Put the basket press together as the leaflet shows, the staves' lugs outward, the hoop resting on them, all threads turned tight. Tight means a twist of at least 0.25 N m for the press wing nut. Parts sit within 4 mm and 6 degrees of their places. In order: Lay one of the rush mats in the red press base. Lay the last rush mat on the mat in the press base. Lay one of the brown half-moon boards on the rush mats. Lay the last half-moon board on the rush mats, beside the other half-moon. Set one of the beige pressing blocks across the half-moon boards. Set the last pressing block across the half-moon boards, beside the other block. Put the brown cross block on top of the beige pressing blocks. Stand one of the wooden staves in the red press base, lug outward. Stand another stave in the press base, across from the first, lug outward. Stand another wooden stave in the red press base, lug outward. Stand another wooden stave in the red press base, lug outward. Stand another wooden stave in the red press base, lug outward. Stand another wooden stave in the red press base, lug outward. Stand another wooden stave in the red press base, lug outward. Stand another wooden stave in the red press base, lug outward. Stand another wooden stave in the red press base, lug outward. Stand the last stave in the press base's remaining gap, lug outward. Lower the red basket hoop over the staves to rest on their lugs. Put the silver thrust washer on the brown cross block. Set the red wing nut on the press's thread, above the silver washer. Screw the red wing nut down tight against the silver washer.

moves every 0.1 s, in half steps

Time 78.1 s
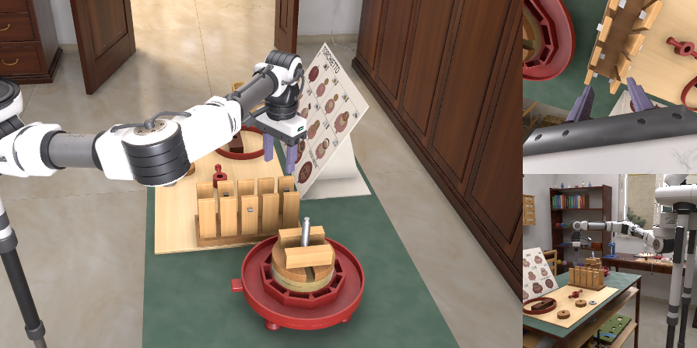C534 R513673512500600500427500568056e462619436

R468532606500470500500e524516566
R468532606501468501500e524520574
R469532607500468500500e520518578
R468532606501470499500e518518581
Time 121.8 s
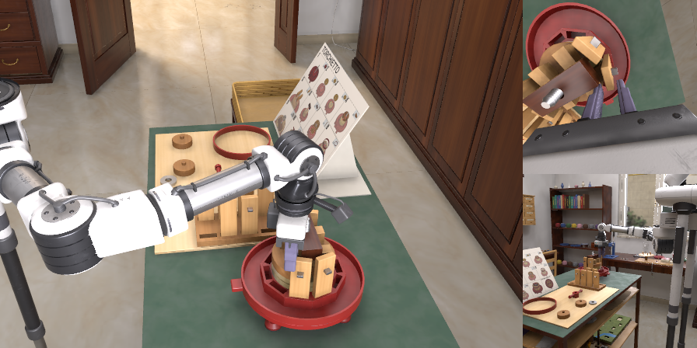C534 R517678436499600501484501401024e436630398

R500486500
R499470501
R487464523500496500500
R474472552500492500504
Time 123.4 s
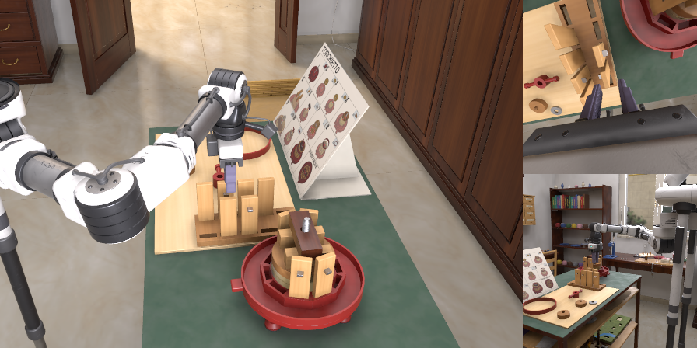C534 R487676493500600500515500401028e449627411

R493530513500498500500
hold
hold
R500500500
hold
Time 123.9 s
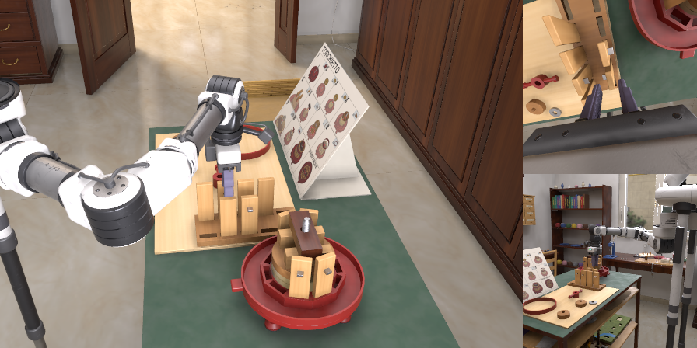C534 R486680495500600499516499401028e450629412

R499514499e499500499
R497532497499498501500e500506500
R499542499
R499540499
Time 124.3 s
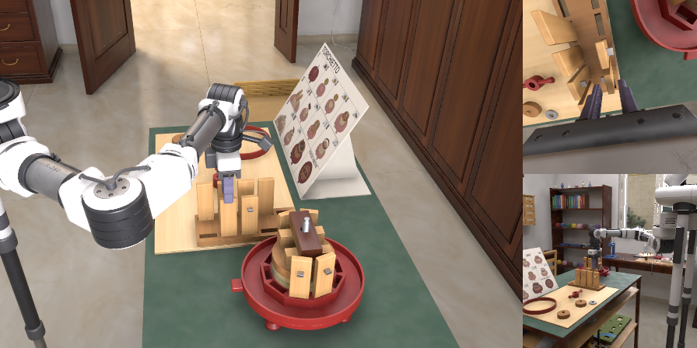C534 R485685494499600499517499401028e450631412

R500526500
R500510500
R500502500
R500500500500500500472
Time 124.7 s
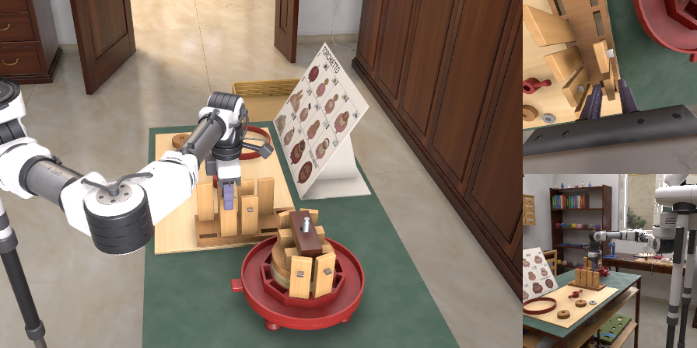C534 R485688494500600499517499401028e450633411

hold
hold
hold
hold
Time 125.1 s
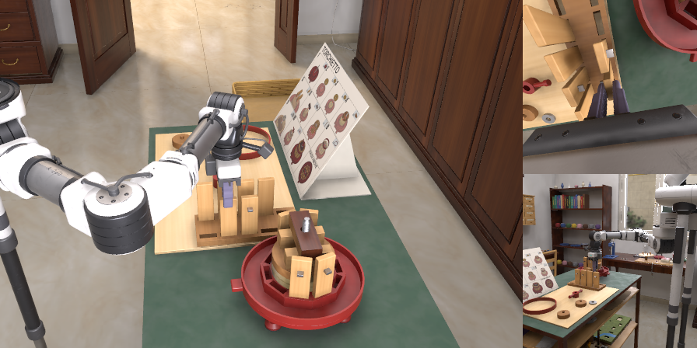C534 R485688494499600499517499401011e450633411

hold
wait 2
R500480500
R500456500
R500430500e497460500
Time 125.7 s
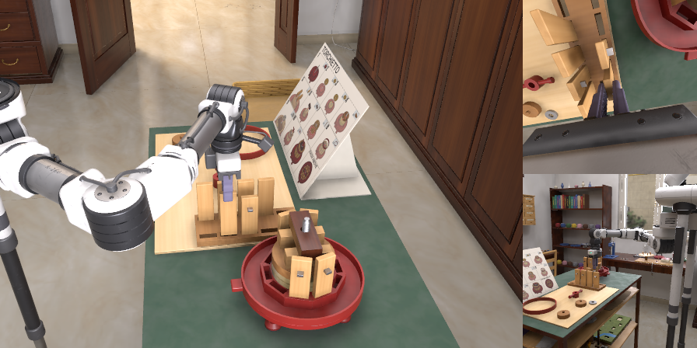C534 R485682494500600499517499401011e450631411

R500412500
R500398500
R503392500e499446513
R510390495500504500500e489422512
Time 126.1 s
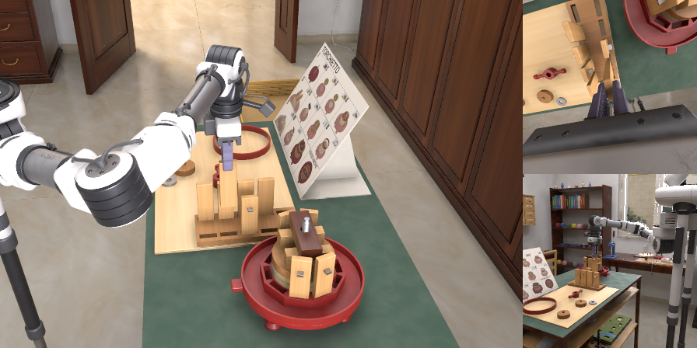C534 R486661494500600499517499401011e449621413

R521394489500510500500e482410513
R540404480500522500500e486428515
R560416471500530500500e494450519
R579438461500538500500e501468520
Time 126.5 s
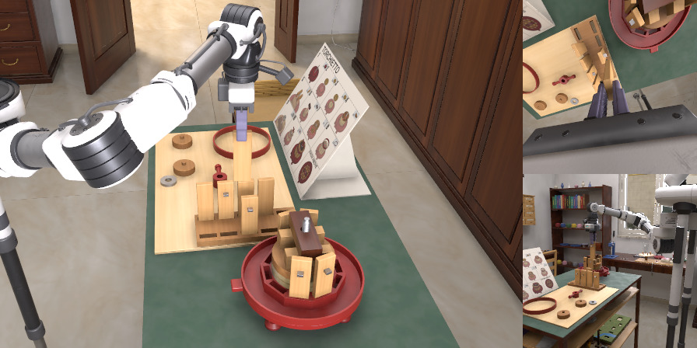C534 R493643490499600499503499400011e447606416

R590454455500544500500e507476525
R596462452499548499500e511480529
R596464452499550499500e516482536
R596464452499550499500e520484543
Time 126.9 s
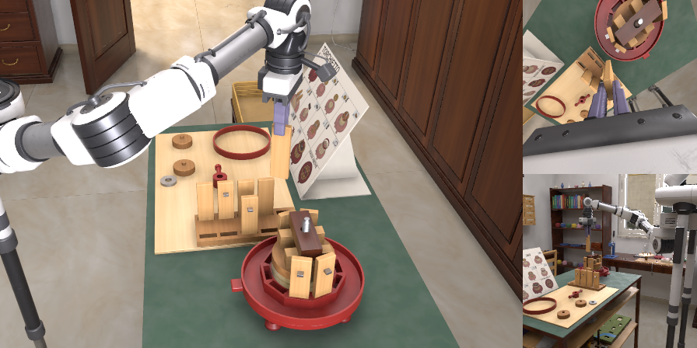C534 R515633480498600500466499406011e449601422

R597466451500548497500e525488550
R598478449498548496500e531494558
R596496452497548497500e532504565
R578536463499540499500e529520546
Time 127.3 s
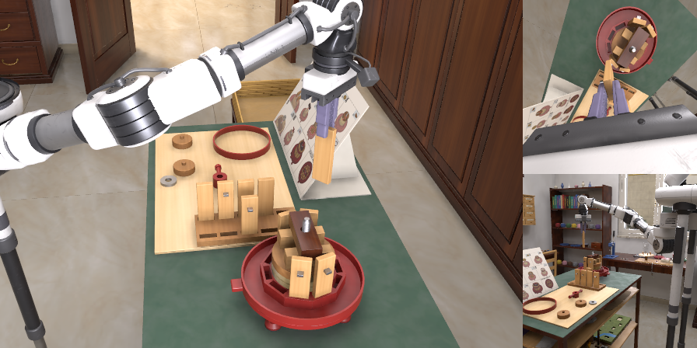C534 R534630470498600500436499423011e455600435

R554576474499528499500
R528604485499514499500
R510612495
R501612499e498546463
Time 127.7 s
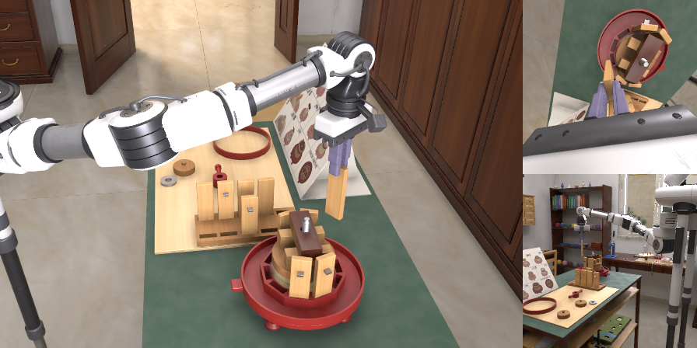C534 R539651468499600500429499429011e458610433

R500606500
R500586500
R499562501
R499532501
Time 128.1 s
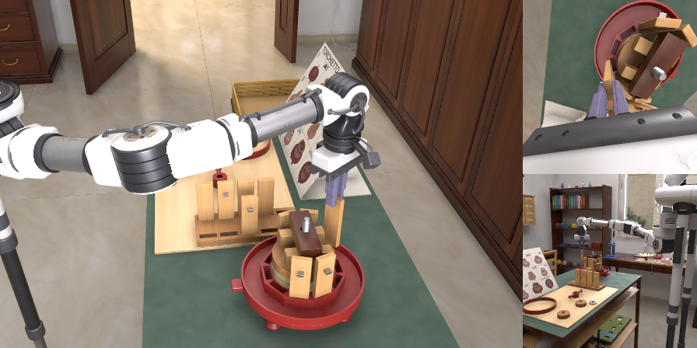C534 R539668468499600500429499429011e459618429

hold
hold
hold
R493504493
R485510489501500501500
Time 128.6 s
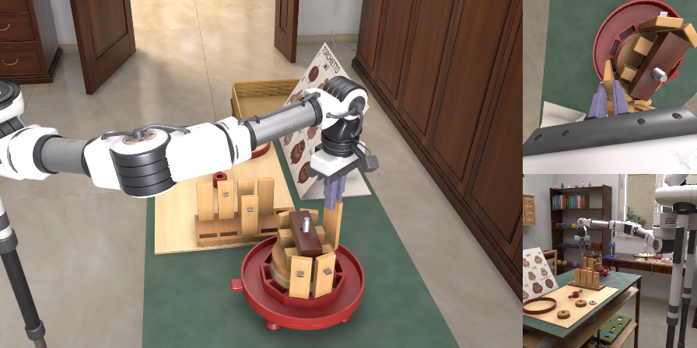C534 R539668468499600500429499429011e458619428

R488516489
R494518495
R499520499e497504494
R499522501e500506497
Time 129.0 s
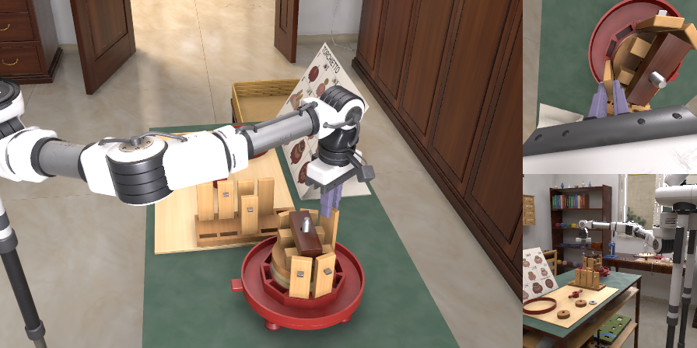C534 R537672466499600500429499429011e457621425

R499524501e498508496
R500528500e498512496
R500524500
R500518500
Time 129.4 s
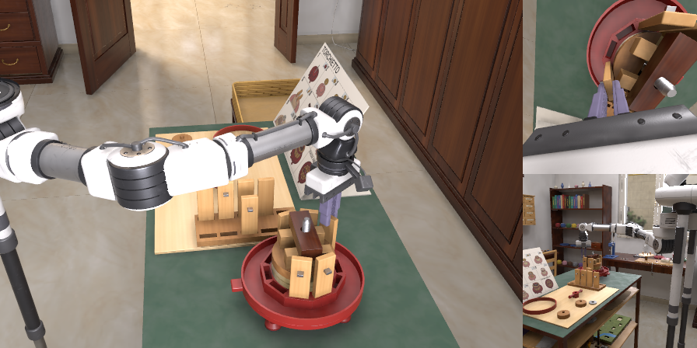C534 R537678466499600500429499429011e457623424

hold
hold
R500502500
hold
R500502500500500500513
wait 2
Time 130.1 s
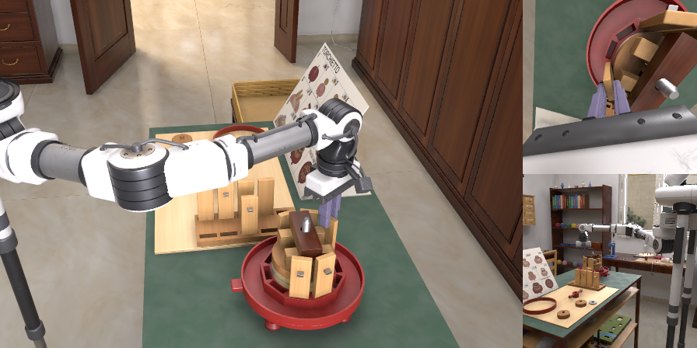C534 R537678466499600500429499429020e457623424

hold
R500496500
R500480500
R499458501
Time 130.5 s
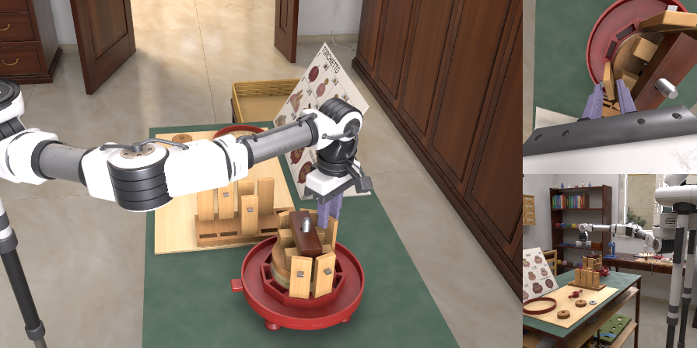C534 R537677466499600500429499429024e457623424

R490438507500494500500
R478430518500484500504e490462499
R452458537500466500500e484470485
R427494555500452500500e480490471
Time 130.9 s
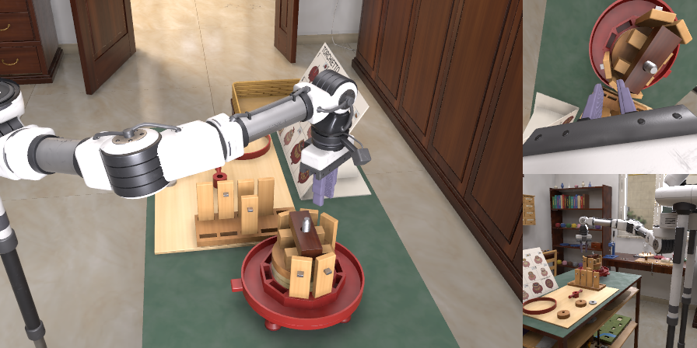C534 R532665470499600500439500421024e455616423

R415522563500444500500e482508467
R414530564500442500500e486512474
R414534564500442500500e491516481
R415534563501444501500e495514487
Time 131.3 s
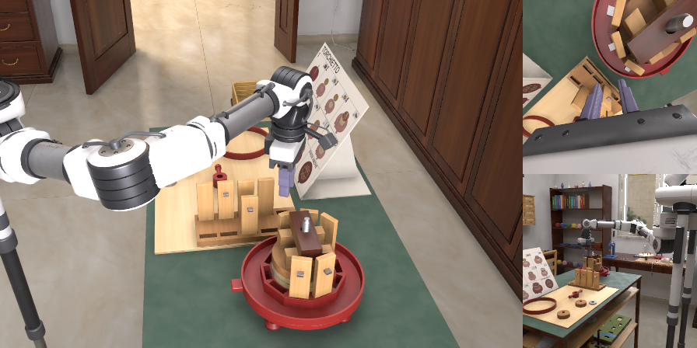C534 R514670483500600499475499403028e452618417

R418534563501444501500
R425536558501448501500
R444536543500462500500
R464530527500478500500
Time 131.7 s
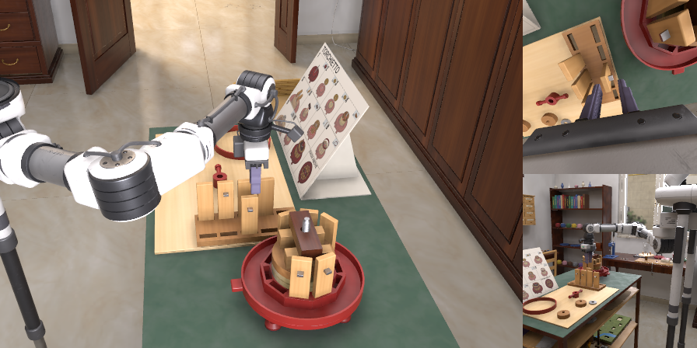C534 R499677494500600500511500401028e452622417

R482518513500490503500
hold
hold
hold
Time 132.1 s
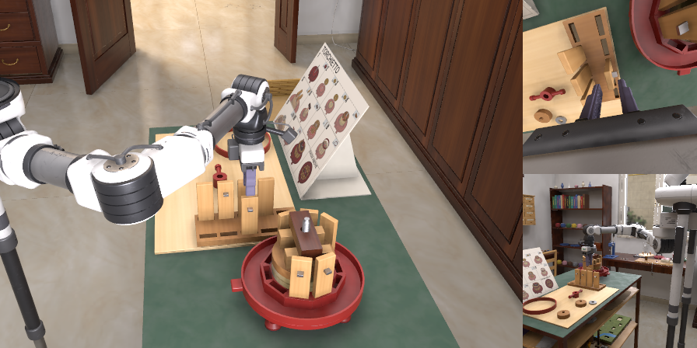C534 R497680496499600499515500401028e453624417

R500518500501498499500e497504494
R500536500503496500500e498512496
R500542500e498520493
R500538500501498501500
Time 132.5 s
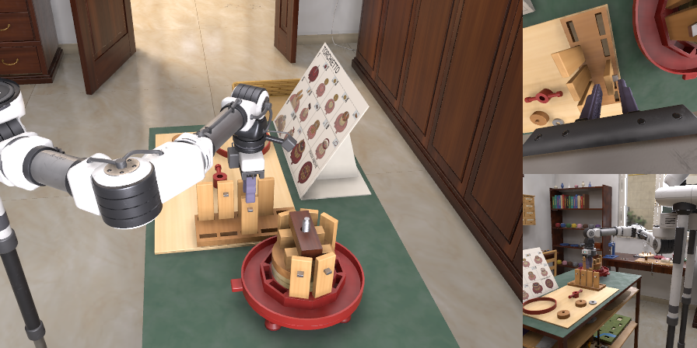C534 R497686496499600501517501401028e453626416

R499524499
hold
R500500500
R500500500500500500472
hold
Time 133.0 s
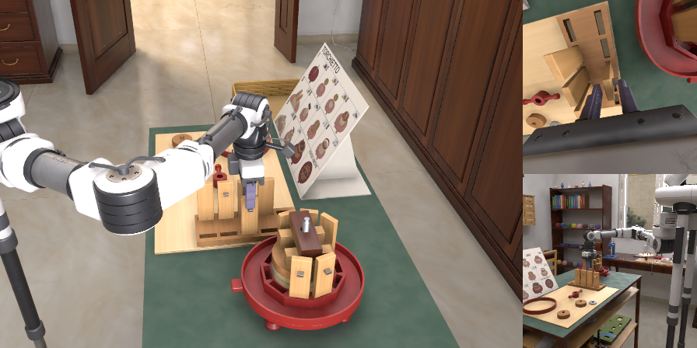C534 R497689496499600501517501402028e453628416

R500500500
hold
hold
hold
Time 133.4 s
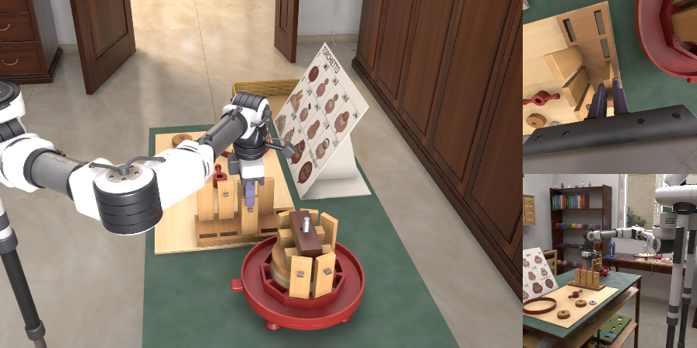C534 R497689496499600501517501402011e453628416

hold
hold
R500478500
R500454500
R500428500e494462500
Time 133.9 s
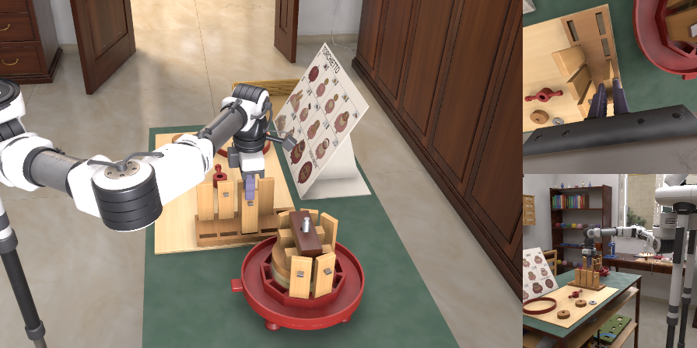C534 R497682496499600501517501402011e453626416

R500410500e496452507
R501394499e495448509
R503390494500504500500e490450505
R505394477500512500500e483448498
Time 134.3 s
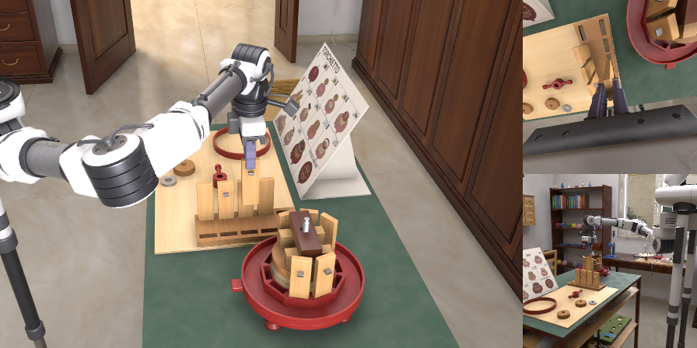C534 R497660495499600501516501401011e451616417

R511404456500522500500e474452487
R517424429500534500500e465462473
R520446410499544501500e459472465
R523464396499550501500e457480461
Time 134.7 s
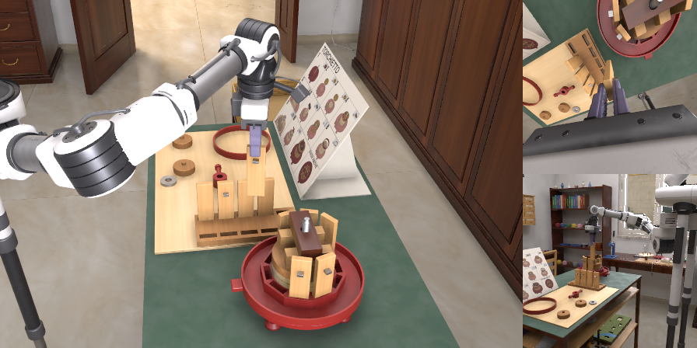C534 R501646479499600501489501401011e444607412

R522474393497550500500e456484462
R524478389497552500500e459488465
R525480390499552499500e460488469
R525486390499552499500e463490472
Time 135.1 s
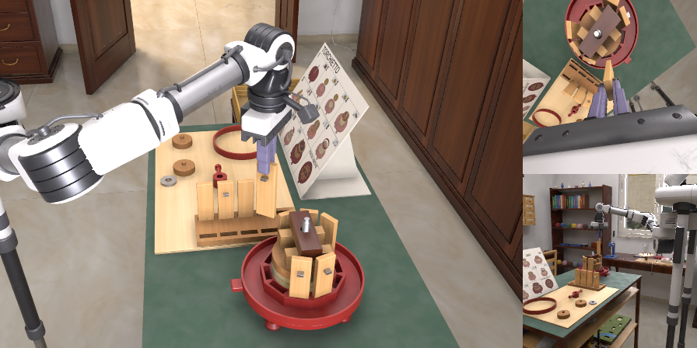C534 R506641457500600501453500412011e436605405

R522500393497550500500e468496476
R519534411499542501500e476514476
R514572434500532500500e483532474
R507598463500518500500e489544474
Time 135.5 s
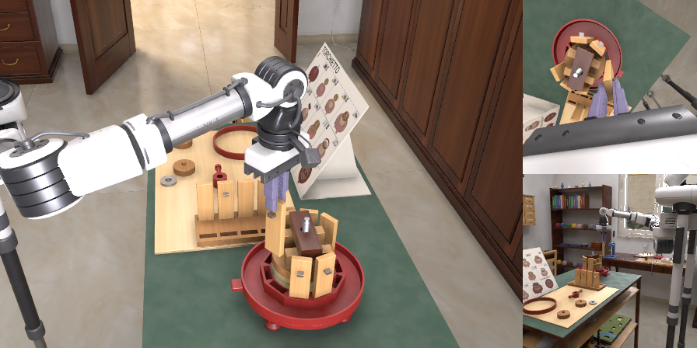C534 R509651440499600500430500428011e430607400

R502602486e495546479
R500584497e499540486
R500562500e498528490
R499532501e501516496
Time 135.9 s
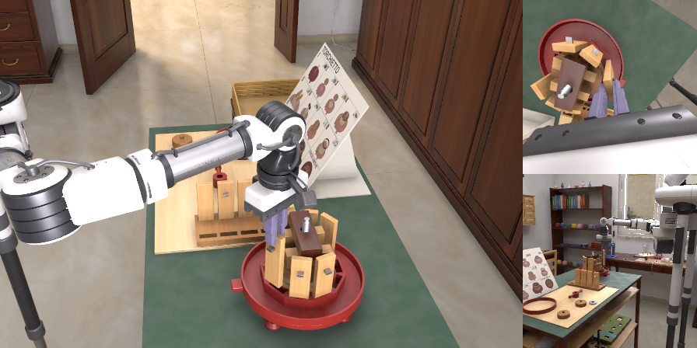C534 R510667439499600500430499429011e430615396

hold
hold
hold
R507506507500502500500
R513512512501502499500
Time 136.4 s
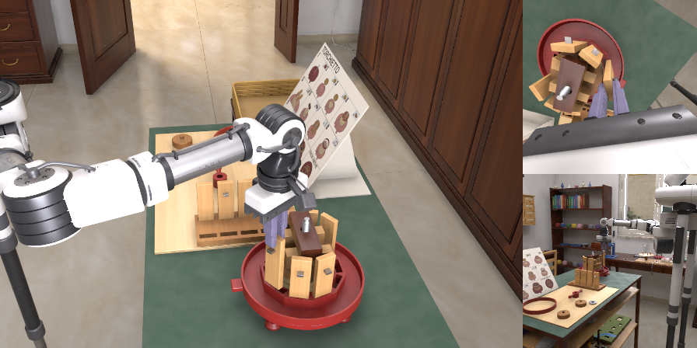C534 R510668439499600500429499429011e430616396

R512518511
R507518504
R503518500
R501520501
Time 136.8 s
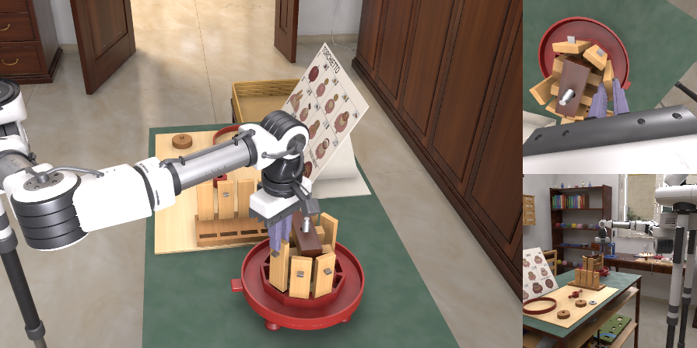C534 R512672441500600501429500429011e432619397

R500526500
R500530500e501510499
R500526500e501510499
R500518500e497504497
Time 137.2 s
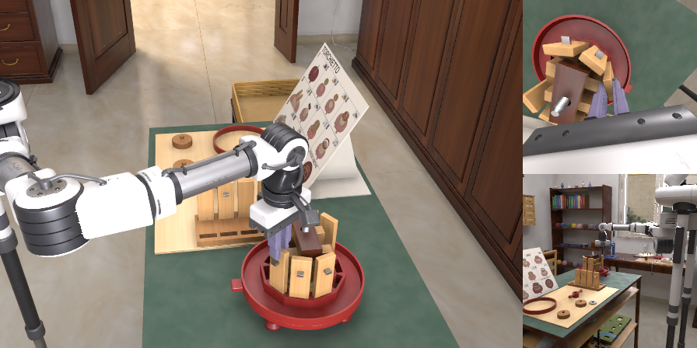C534 R512677441500600501429500430011e432621396

hold
R499502499
hold
hold
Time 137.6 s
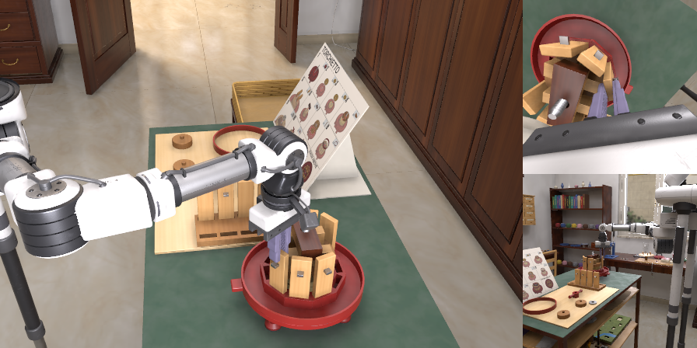C534 R512678441500600501429501430011e432621396

R500502500501500501513
hold
hold
hold
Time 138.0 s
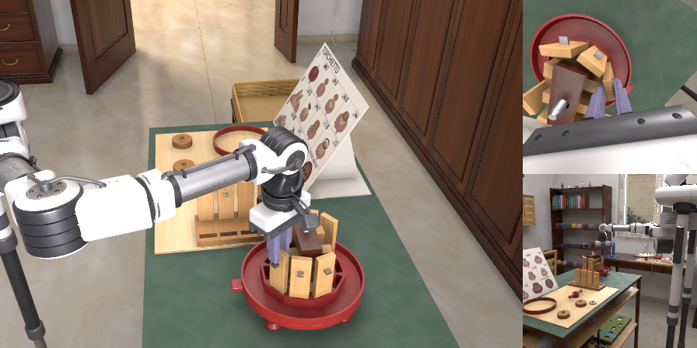C534 R512678441500600501429501430023e432622396

hold
hold
R500490500
R500470500499500499500
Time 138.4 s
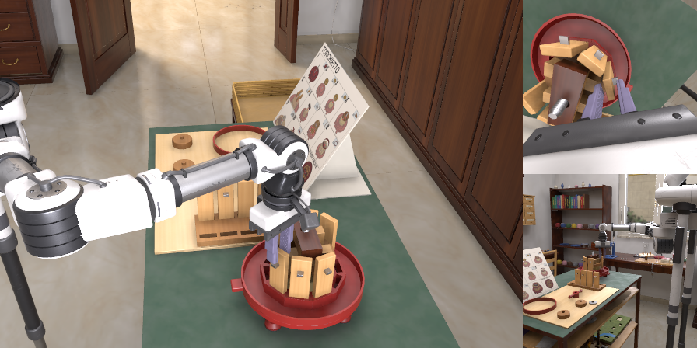C534 R512677441499600501429501430024e432622396

R495454512499496499500
R487446532499488499500
R476458559500478500504e508474512
R467480583500468500500e513482515
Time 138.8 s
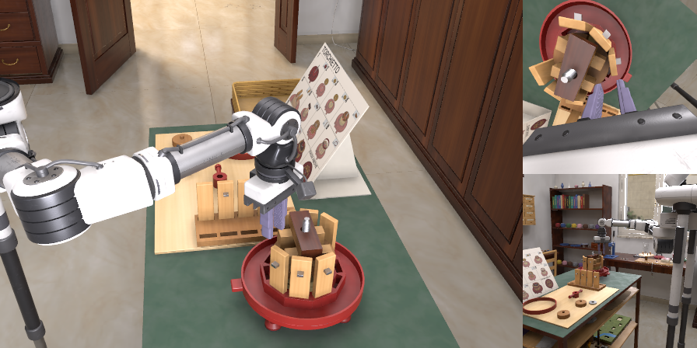C534 R508668449500600500437501422024e432617398

R460498599500462500500e519492518
R458508602499460501500e526500522
R456510601499460501500e532502527
R458508602501462501500e535504530
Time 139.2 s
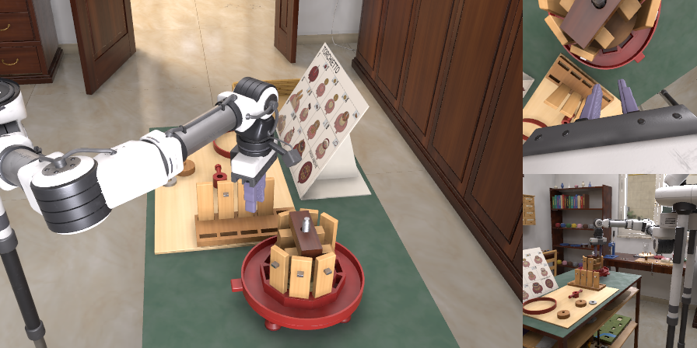C534 R499669470500600499462500407028e438616402

R458508602501462501500e537502534
R458510602500460500500e540502539
R458510602500460500500e543504545
R459508601500460500500e545506549
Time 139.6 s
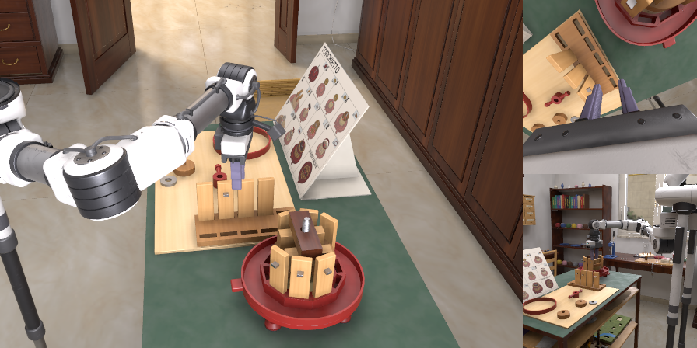C534 R490671492500600500490500400028e446616410

R459514598500462500500e545506555
R460526594501464501500e543512556
R468536574501472501500
R481540545500482500500
